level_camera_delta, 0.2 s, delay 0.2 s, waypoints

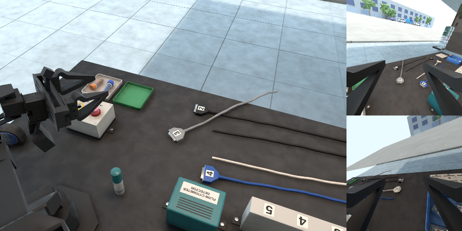R 732 451 149, -9 13 99, 97 24 5, 66. L -148 351 422, 81 16 56, 58 -8 -81, 66. Camera 643, 3 71 70, 100 -4 0

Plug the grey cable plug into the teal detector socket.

L503504502501501503500
